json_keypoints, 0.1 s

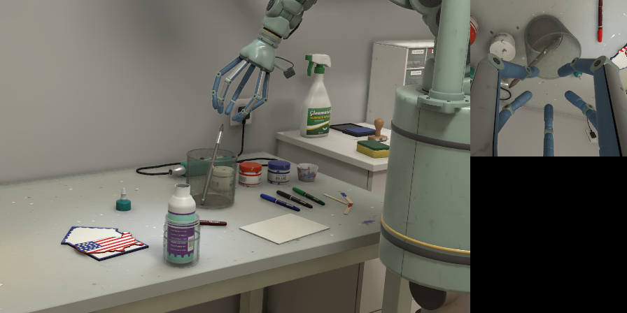R 656 106 231, 18 41 -89, 25 86 45, 54, tips 0 -33 191, 31 -10 191, 19 26 191, -20 27 191, -31 -10 191. Camera -903 1176 602, 79 -56 -25, -56 -82 5
{"arm": {"points": [634.6, 56.5, 338.3, 646.7, 74.7, 214.7, 665.3, 137.8, 247.7], "thumb": [0.0, -32.9, 191.2], "index": [31.0, -10.1, 191.0], "middle": [19.1, 26.3, 191.3], "ring": [-19.8, 27.2, 190.9], "little": [-31.5, -10.2, 191.0]}}

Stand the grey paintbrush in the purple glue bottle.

{"arm": {"points": [666.7, 28.6, 336.3, 676.5, 49.3, 212.9, 702.0, 109.2, 246.9], "thumb": [0.0, -32.7, 191.1], "index": [30.8, -9.9, 191.1], "middle": [19.0, 26.7, 191.4], "ring": [-20.1, 27.7, 191.0], "little": [-32.0, -10.4, 191.0]}}
